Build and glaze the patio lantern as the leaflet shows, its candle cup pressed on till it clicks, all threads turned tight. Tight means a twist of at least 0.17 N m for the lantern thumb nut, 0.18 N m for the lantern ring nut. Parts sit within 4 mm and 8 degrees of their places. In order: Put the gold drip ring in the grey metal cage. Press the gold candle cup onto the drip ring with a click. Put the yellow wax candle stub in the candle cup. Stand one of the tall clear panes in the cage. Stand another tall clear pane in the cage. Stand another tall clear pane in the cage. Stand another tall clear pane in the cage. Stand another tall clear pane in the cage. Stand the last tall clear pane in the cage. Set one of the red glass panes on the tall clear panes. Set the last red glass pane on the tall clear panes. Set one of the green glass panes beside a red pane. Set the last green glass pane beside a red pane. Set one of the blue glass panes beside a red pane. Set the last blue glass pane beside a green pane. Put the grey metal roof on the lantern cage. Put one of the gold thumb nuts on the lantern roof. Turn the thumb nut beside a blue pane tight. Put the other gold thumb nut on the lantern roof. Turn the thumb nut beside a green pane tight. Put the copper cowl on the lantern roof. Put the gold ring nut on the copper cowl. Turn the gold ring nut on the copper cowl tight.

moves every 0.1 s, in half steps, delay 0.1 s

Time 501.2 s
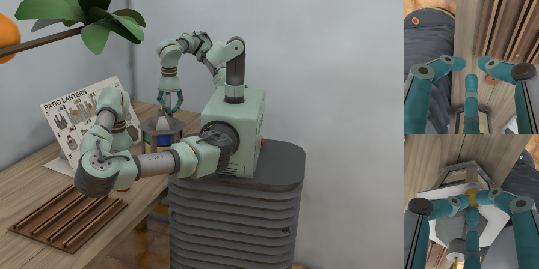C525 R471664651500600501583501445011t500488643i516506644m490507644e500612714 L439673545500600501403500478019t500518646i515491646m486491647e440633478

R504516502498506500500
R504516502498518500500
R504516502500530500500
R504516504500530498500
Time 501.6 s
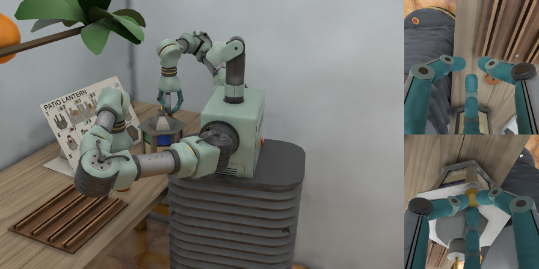C525 R471664651499600500582501443011t500488643i516505644m491507644e500612715 L439673545500600501403500478019t500518646i515491646m486491647e440633478

R504516504500522498500
hold
hold
hold
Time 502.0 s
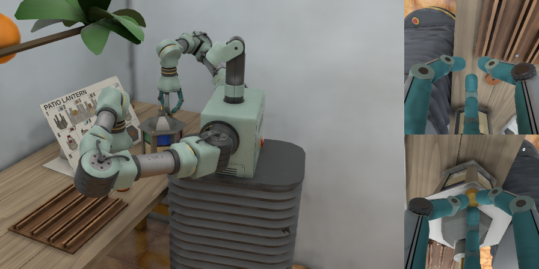C525 R471664651500600501575501434011t500488643i516505644m491507644e500612715 L439673545500600501403500478019t500518646i515491646m486491647e440633478

R504514504m527482476
Rt500514492i474489484m519487484
Rt500500499i491498497m503496497
Rt500490503i503506502m490504502
Rt500487504i506507503m488505503
Rt500486505i507509504m486506504
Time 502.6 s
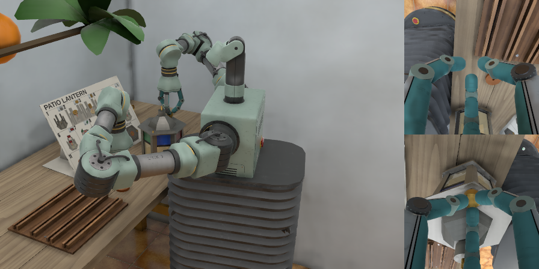C525 R471664651500600501574500433012t500487642i515505643m490507643e500612715 L439673545500600501403500478019t500518646i515491646m486491647e440633478

R504512502t500485506i508510505m491504503
Rt500495502i503504502m497501501
R502498498t500497500i503502500m493502501
R502480498t500500499i502500499m492503501
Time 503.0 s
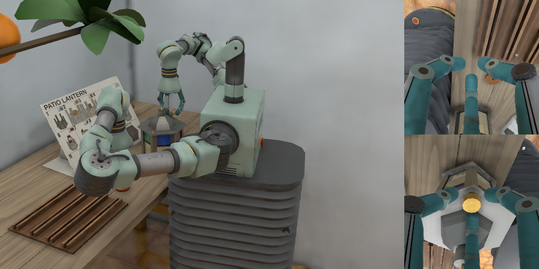C525 R471665652500600500574500433035t500472648i523514648m481512646e500613715 L439673545500600500403500478019t500518646i515491646m486491647e440633478

R500458500500506500500m491503501
R491424511500522500500m491503501
R484400523500542500500m496501501
R475382536500560500500m501500500
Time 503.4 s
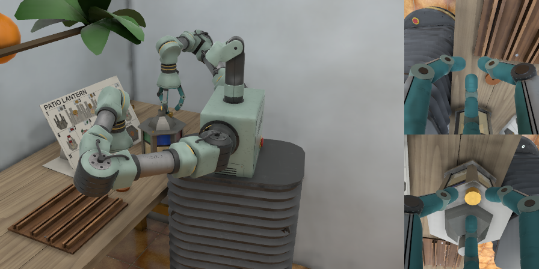C525 R471659652500600500571500429042t500472647i524514647m473515647e501611715 L439673545500600500403500477019t500518646i515491646m486491647e440633478

R473380540500566500500m503499500
R477398536500558500500
R482422527500546500500
R491452517502528500500
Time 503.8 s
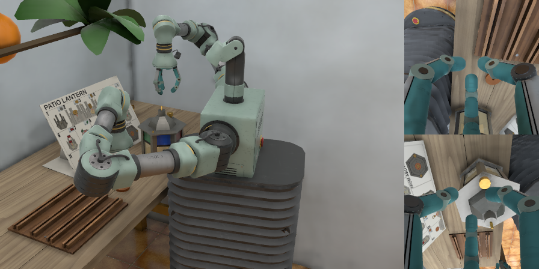C525 R466641658500600499544499410040t500472647i524514647m475514647e506603713 L439673545500600500403500477019t500518646i515491646m486491647e440633478

Rm501500500
hold
hold
hold
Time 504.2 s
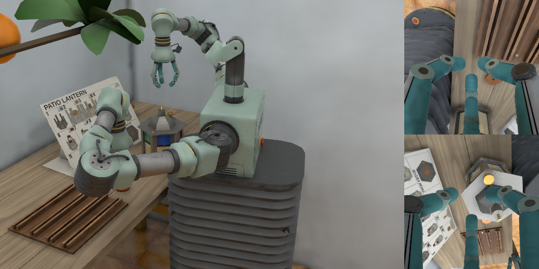C525 R465637660500600500536500407040t500472647i524514647m475514647e507600712 L439673545500600500403500477019t500518646i515491646m486491647e440633478

L502496500
R502488498e500488500 L502488500e500490500
R502472498e500470500 L502470500e500474500
R502452498e500452498 L502452500e500454502
R502438500e500442498 L502438500e500444502
R502436500e498442498 L502438500e500442502
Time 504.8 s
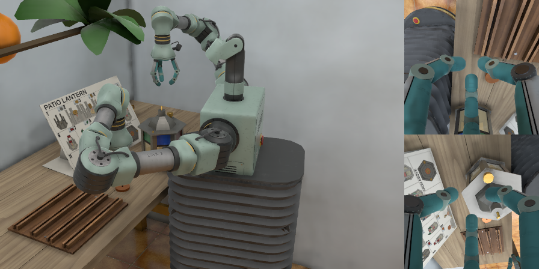C525 R465634660500600500536500407040t500472647i524514647m476514647e507597711 L439669545500600500403500478019t500518646i515491646m486491647e440630478

R502446500e496448502 L502446500e498448500
R502464500e496464504 L502464500e498464500
hold
hold
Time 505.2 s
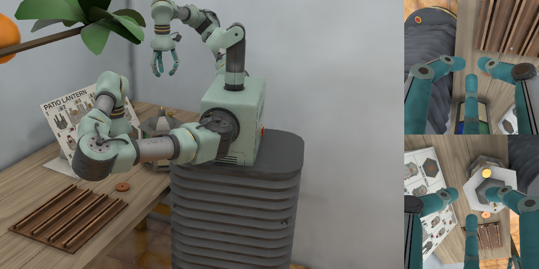C525 R465625660500600500536500407040t500472647i524514647m476514647e507588711 L439661545500600500403500478019t500518646i515491646m486491647e440621478

hold
hold
hold
B498498505
B495494516
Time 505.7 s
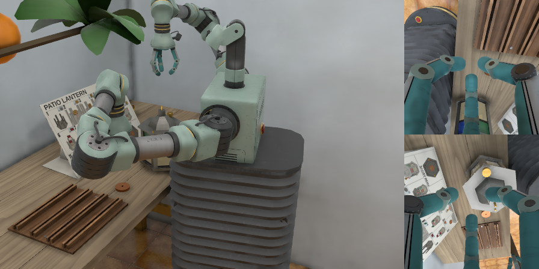C525 R465625660500600500536500407040t500472647i524514647m476514647e507587712 L439660545500600500403500477019t500518646i515491646m486491647e440621478

B491489530
B487483543
B483478555
R506498502 B481474565
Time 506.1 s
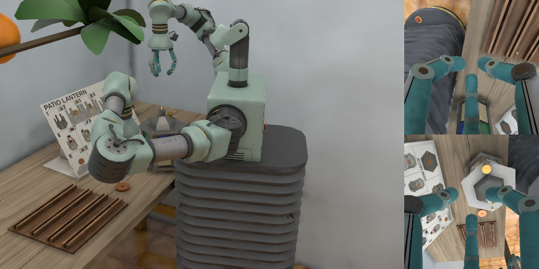C525 R463625657500600500544500410040t500472647i524514647m476514647e502587712 L447660540500600501405500469019t500518646i515491646m486491647e451621474

B479471573
B477468579
B476467583
B476466583
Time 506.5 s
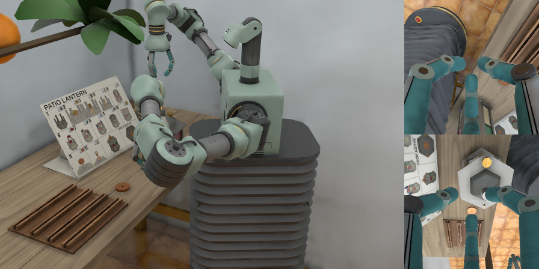C525 R461625651500600500562500421040t500472647i524514647m476514647e488587713 L468660534500600501413500450019t500518646i515491646m486491647e484621470

B476467581
B477469577
B480472571
B482476562
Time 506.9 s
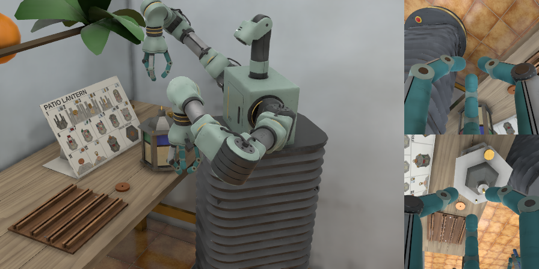C525 R459625645500600500577500437040t500472647i524514647m476514647e472587711 L492660532500600500426500432019t500518646i515491646m486491647e522621472

B485480551
B488485538
B493490525
hold
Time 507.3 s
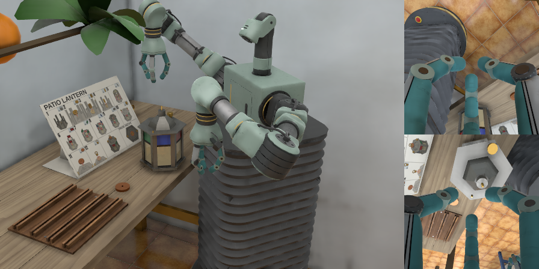C525 R458625640500600500585500447040t500472647i524514647m476514647e461587707 L505660533500600500435500424019t500518646i515491646m486491647e546621479

L502498498
hold
hold
hold
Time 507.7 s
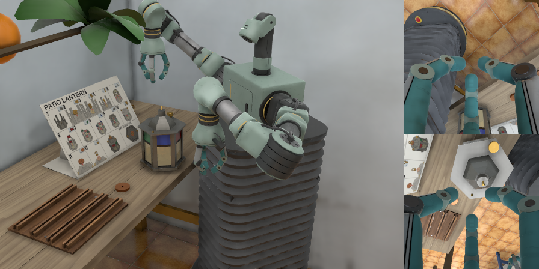C525 R458625639500600500586500448040t500472647i524514647m476514647e460587706 L507660532500600501437500423019t500518646i515491646m486491647e549621480

hold
hold
hold
hold
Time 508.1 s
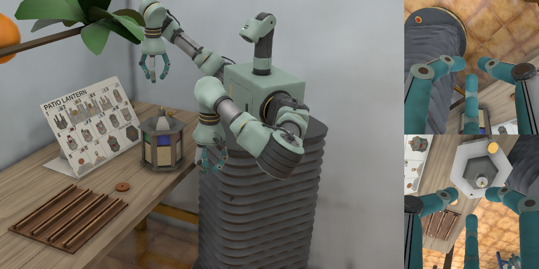C525 R459625640500600500586500448040t500472647i524514647m476514647e460587706 L508660533500600500437500423019t500518646i515491646m486491647e550621480

R494498520500502500500
R484498545500504500500
R469502586500508500500
R454506621500510500500
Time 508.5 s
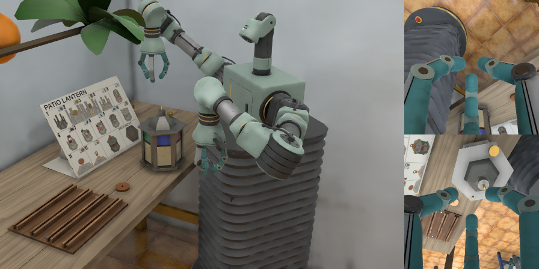C525 R457625643500600500585500447040t500472647i524514647m476514647e461588708 L507660532500600500437500423019t500518646i515491646m486491647e550621480

R444512648500514500500
R437516661500514500500
R436518665500516500500
R434518667500516500500
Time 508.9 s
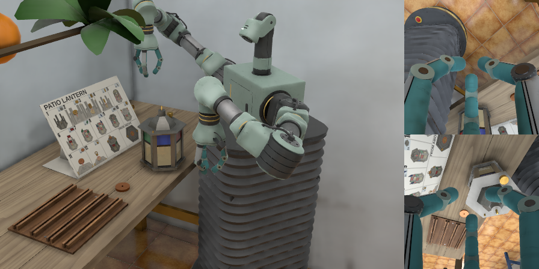C525 R448627664500600500581500442040t500472647i524514647m476514647e468595723 L507660533500600500437500423019t500518646i515491646m486491647e550621480

R434518667500516500500
R434518667502516502500
R434520665502516502500
R432526663502516502500
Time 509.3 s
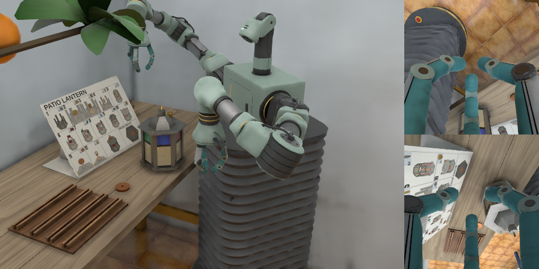C525 R438630690500600499576499435040t500472647i524514647m476514647e478603736 L507660533500600500437500423019t500518646i515491646m486491647e550621480

R427538659502516500500
R421554650504516500500e497546514
R414574637504516500500e480556504
R412592623504516500500e472558498
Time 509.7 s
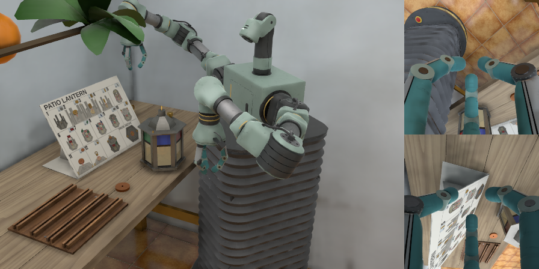C525 R426636714500600499570499429040t500472647i524514647m476514647e483609741 L507660533500600500437500423019t500518646i515491646m486491647e549621480

R411606609504516500500
R410618597502516502500
R411624587502516502500
R413632577502516502500
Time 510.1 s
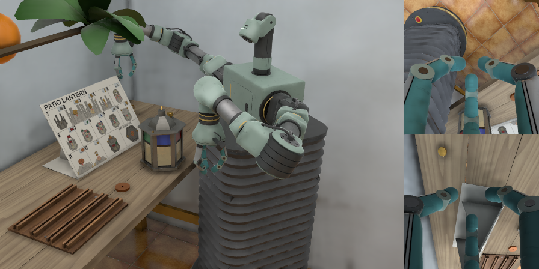C525 R414651729501600499565498424040t500472647i524514647m476514647e478617741 L507660533500600500437500423019t500518646i515491646m486491647e549621480

R422642566502516502500
R435652553502512504500
R453660538502508504500
R470658524
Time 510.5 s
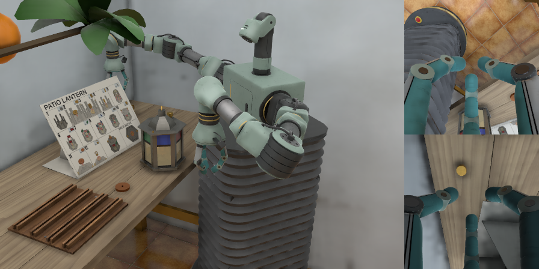C525 R400676741502600499558498419040t500472647i524514647m476514647e471621736 L507660533500600500437500423019t500518646i515491646m486491647e550621480

R485634511
R494604503
R500562500
hold
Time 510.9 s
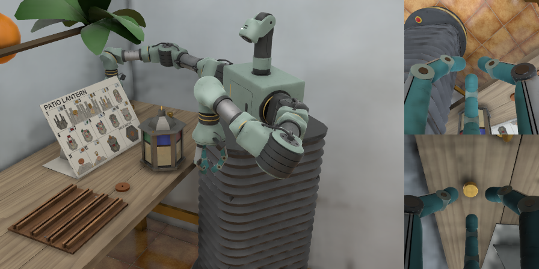C525 R397697744501600500558499418040t500472647i524514647m476514647e467629734 L507660533500600500437500423019t500518646i515491646m486491647e550621480

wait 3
R502496498
hold
hold
R502494496
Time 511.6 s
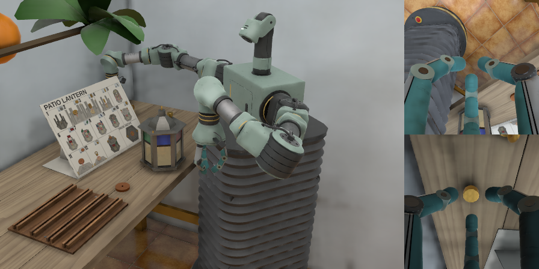C525 R397699744500600500557500418040t500472647i524514647m476514647e467630734 L507660533500600500437500423019t500518646i515491646m486491647e550621480

hold
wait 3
R502510498
R500524496t500505500i496498500m504497500
R500538496t500509500i493495500m507496500
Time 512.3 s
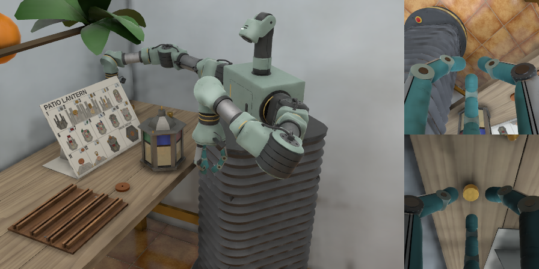C525 R397699743500600500557500418040t500472647i524514647m476514647e467630734 L507660533500600500437500423019t500518646i515491646m486491647e550621480

R500540496t500505499i494496498m506496498
R500528498t500503500i497498500m503498500
Rt500504500i496498500m504497500
Rt500506498i494497498m507496498
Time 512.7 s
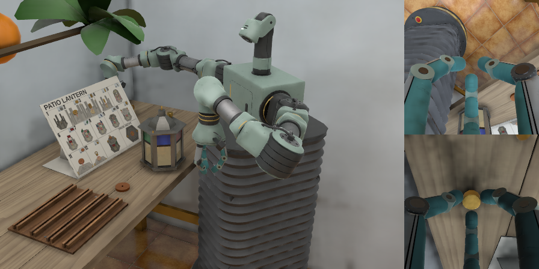C525 R397705743500600500558500418026t500479646i518510646m482510646e465632733 L507660533500600500437500423019t500518646i515491646m486491647e550621480

Rt500503500i498499500m503499500
R504496498t500503499i496497498m504498498
Rt500508497i490494495m509495495
Rt500513494i484490491m515491491
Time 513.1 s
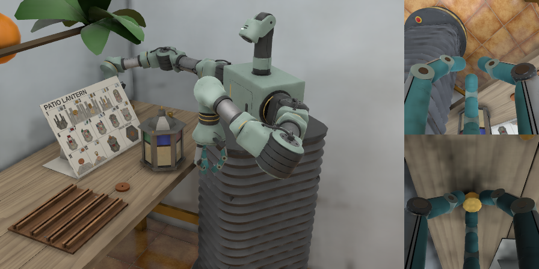C525 R397706743500600500557500418021t500482647i517510646m484509646e465633733 L507660533500600500437500423019t500518646i515491646m486491647e550621480

Ri484490491m515491492
Rt500512494i484490491m515492492
hold
R502492498
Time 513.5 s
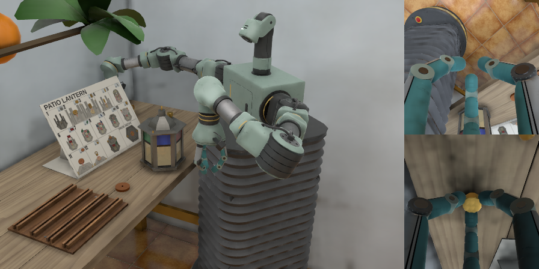C525 R397706743500600500557500418018t500483646i516509646m486508645e465633733 L507660533500600500437500423019t500518646i515491646m486491647e550621480

R502472498
R502446498
R504404498
R508368495500498500500
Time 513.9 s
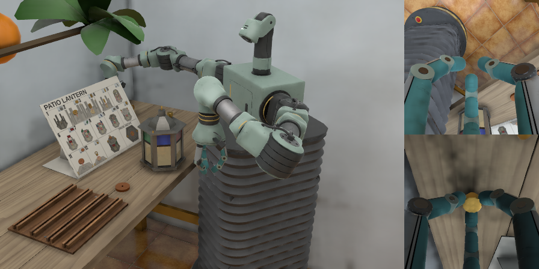C525 R397704743500600500557500418018t500483646i516509646m486508645e466632733 L507660533500600500437500423019t500518646i515491646m486491647e550621480

R517346483500480500500
R531340470500454500500t500513493i483489490m516491491e527444516
R548346452500420500500
R561354437500390500500
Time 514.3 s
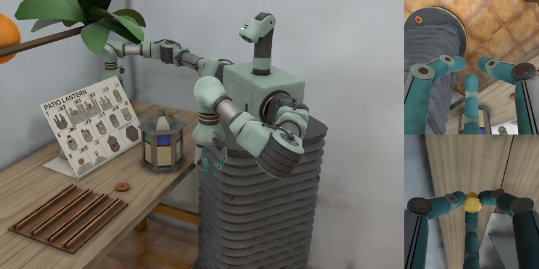C525 R398683741500600500564500423018t500483646i516509646m486508645e469625735 L507660533500600500437500423019t500518646i515491646m486491647e550621480

R572360426500372500500i483488490
R577364420500362500500
R579364416500358500500
R579366414500356498500
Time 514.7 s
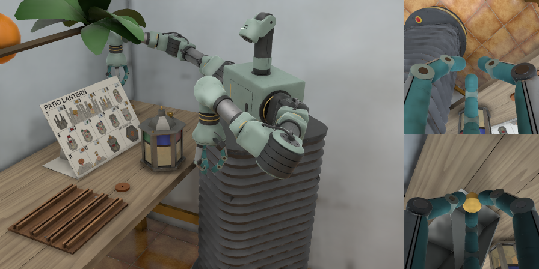C525 R407661731499600500596501473018t500483646i516509646m486508645e476620740 L507660533500600500437500423019t500518646i515491646m486491647e550621480

R580372410500356498500
R578384406500358498500
R577404396500358498500e507440487
R573426388500358498500
